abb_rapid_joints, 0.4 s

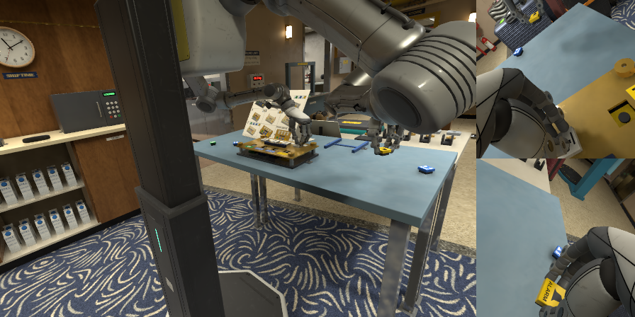R joints -12 54 -31 130 -1 -77 78, 411 -393 955, 0 -1 -100, 89 -46 0, 27, tips 15 29 134, 26 72 135, 7 72 135, -11 47 60. L joints 34 23 -62 106 50 -62 -16, 466 -61 920, 0 1 -100, -3 100 1, 5, tips 17 -40 134, 26 -61 135, 7 -62 135, -11 -44 71. Torso joints 919. Base. Camera -355 -594 1196, 62 71 -33, 73 -68 -9
T_ROB_R: MoveAbsJ [-12.1,53.9,-30.6,130.0,-0.8,-76.6,78.2], vmax, fine, tool0;
T_ROB_R: g_MoveTo 26.7;
T_ROB_R: Set_thumb [15.1,29.2,133.8];
T_ROB_R: Set_index [26.0,72.0,135.2];
T_ROB_R: Set_middle [6.5,72.3,135.2];
T_ROB_R: Set_ring [-10.6,46.9,60.3];
T_ROB_L: MoveAbsJ [33.6,23.2,-61.9,105.9,50.2,-61.9,-16.4], vmax, fine, tool0;
T_ROB_L: g_MoveTo 4.9;
T_ROB_L: Set_thumb [16.9,-40.4,133.8];
T_ROB_L: Set_index [25.8,-61.3,134.9];
T_ROB_L: Set_middle [6.7,-61.7,134.9];
T_ROB_L: Set_ring [-10.7,-43.5,71.5];
Set_torso [919.4];
Set_base [0.0,0.0,0.0];

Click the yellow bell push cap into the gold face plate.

T_ROB_R: MoveAbsJ [-3.6,59.9,-46.0,135.3,4.8,-58.8,54.1], vmax, fine, tool0;
T_ROB_R: g_MoveTo 11.8;
T_ROB_R: Set_thumb [14.1,49.4,127.7];
T_ROB_R: Set_index [24.6,62.7,133.0];
T_ROB_R: Set_middle [6.1,62.6,131.9];
T_ROB_R: Set_ring [-10.6,46.3,60.2];
T_ROB_L: MoveAbsJ [33.8,24.3,-61.3,108.8,50.3,-63.3,-15.0], vmax, fine, tool0;
T_ROB_L: g_MoveTo 27.5;
T_ROB_L: Set_thumb [14.8,-27.1,134.8];
T_ROB_L: Set_index [26.2,-72.4,135.9];
T_ROB_L: Set_middle [6.7,-69.6,135.9];
T_ROB_L: Set_ring [-10.7,-43.5,71.9];
Set_torso [917.8];
Set_base [0.0,-0.1,0.0];
